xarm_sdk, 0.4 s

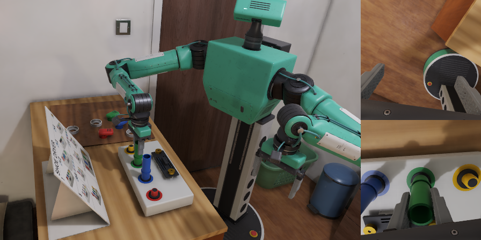R 529 -127 130, 0 0 -100, -23 -97 0, 30. L 452 397 281, 0 0 -100, 0 -100 0, 110. Base. Camera 1152 628 833, -65 -58 -49, -70 70 11
right.set_servo_cartesian([528.8, -127.4, 130.3, 179.8, 0.0, -13.5])
right.set_gripper_position(235)
left.set_servo_cartesian([452.1, 397.1, 280.9, -179.7, 0.2, -0.1])
left.set_gripper_position(850)
base.move(0.0, 0.0, 0.0)

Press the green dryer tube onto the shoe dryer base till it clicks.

right.set_servo_cartesian([527.0, -126.3, 121.5, 179.2, 0.1, -13.6])
right.set_gripper_position(0)
left.set_servo_cartesian([453.3, 398.0, 280.5, -179.8, 0.3, -0.1])
base.move(0.0, 0.1, 0.0)
